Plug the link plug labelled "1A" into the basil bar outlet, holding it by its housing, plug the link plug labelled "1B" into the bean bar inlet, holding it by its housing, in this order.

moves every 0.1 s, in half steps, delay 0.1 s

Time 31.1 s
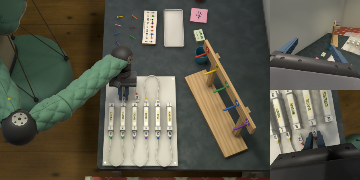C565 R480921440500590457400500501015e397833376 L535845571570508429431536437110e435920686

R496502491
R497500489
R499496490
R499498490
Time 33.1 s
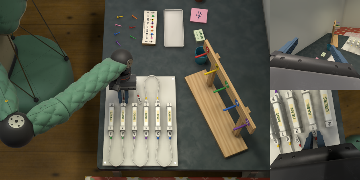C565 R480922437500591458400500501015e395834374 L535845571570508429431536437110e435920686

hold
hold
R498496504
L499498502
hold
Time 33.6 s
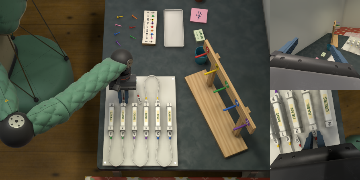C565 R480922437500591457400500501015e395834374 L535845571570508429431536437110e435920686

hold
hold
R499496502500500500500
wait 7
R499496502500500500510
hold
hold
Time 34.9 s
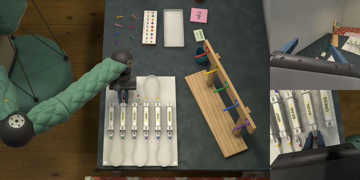C565 R480922437499590457400500501015e395834374 L535845571570508429431536437110e435920686

hold
R497496501
R496488503
R499478506
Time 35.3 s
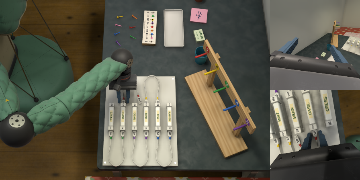C565 R480922437499591457400500501025e395834374 L535845571570508429431536437110e435920686

R509462512501496498500
R525454516503492499500
R551464519506482501500
R572482518509476500500
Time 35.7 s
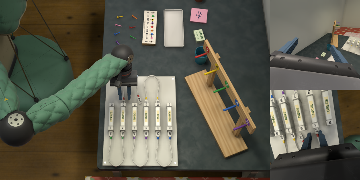C565 R483915439501591458400500498025e396832375 L535845571570508429431536437110e435920686

R564506512509478500500
R543522505506484501500e531506519
R520524501e521510511
R504514500e514512508
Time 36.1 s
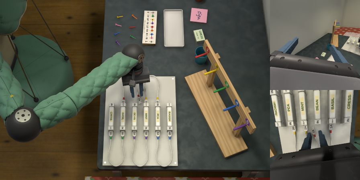C565 R496916441505593464401499483025e402832378 L535846571570508429431535437110e435920686

hold
R498500499
hold
hold
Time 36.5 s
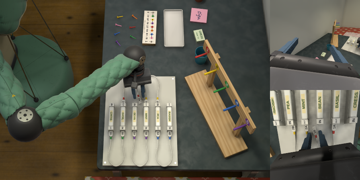C565 R496918441506593464402500482025e402833379 L535845571570508429431536437110e435920686

hold
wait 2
R498502499500498500500
R498506499500496500497
R499512497
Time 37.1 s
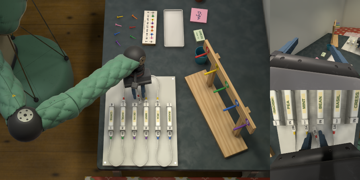C565 R496919441506593465402500481025e402833379 L535845571570508429431536437110e435920686

R499516497501498498500
R499514497
R498508499
hold
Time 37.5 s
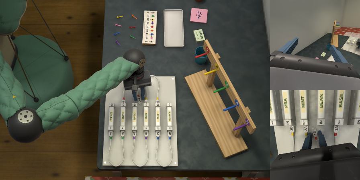C565 R497922440507593465402500480022e402834378 L535845571570508429431536437110e435920686

R497498501
R497496501500500500478
hold
hold
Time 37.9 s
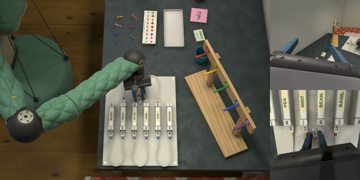C565 R497922440507593465402500480021e402835378 L535845571570508429431536437110e435920686

hold
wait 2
R496496500500504500500
R493496501500508500500
R486494501502516501500
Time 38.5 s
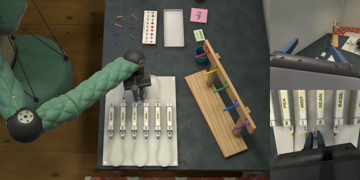C565 R496922440507593465402500482014e402835378 L535845571570508429431536437110e435920686

R480492503503524499500
R481490501503524499500
R482492499502522501500
R490494497502512501500
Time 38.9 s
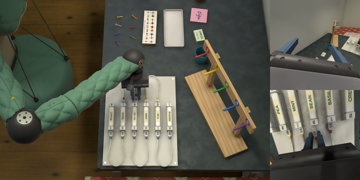C565 R493921440501594466400500497014e401835378 L535845571570508429431536437110e435920686

R496496495
hold
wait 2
R496498498
R497498494
